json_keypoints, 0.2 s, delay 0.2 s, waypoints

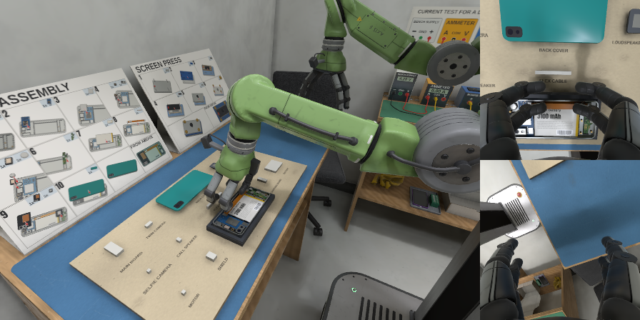R 417 -199 982, 0 2 -100, 93 -37 0, 126, tips 18 -74 147, 18 74 147, -18 74 147, -18 -74 147. L 513 229 852, 21 0 -98, 0 -100 0, 40, tips 18 28 131, 18 -28 131, -18 -28 130, -18 28 130. Base. Camera 265 616 1239, 42 -74 -53, -87 -49 0
{"right": {"points": [417.1, -201.6, 1102.2, 349.5, -172.6, 982.5, 485.4, -226.3, 981.9], "thumb": [18.4, -73.8, 146.7], "index": [18.4, 73.7, 146.7], "middle": [-18.4, 73.7, 146.7], "ring": [-18.4, -73.6, 146.7]}, "left": {"points": [487.2, 229.0, 969.3, 512.5, 199.2, 852.0, 512.7, 258.9, 852.0], "thumb": [18.4, 28.0, 130.5], "index": [18.4, -27.7, 130.6], "middle": [-18.4, -27.8, 130.3], "ring": [-18.4, 27.7, 130.3]}, "base": [0.0, 0.0, 0.000]}

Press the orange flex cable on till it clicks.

{"right": {"points": [417.5, -201.3, 1102.5, 349.7, -172.8, 982.9, 485.8, -225.7, 982.2]}, "left": {"points": [488.0, 228.5, 954.3, 513.3, 198.7, 837.0, 513.3, 258.4, 837.0], "thumb": [18.4, 28.2, 130.5], "index": [18.4, -27.8, 130.5], "middle": [-18.4, -27.8, 130.6], "ring": [-18.4, 27.8, 130.6]}, "base": [0.0, 0.1, 0.000]}
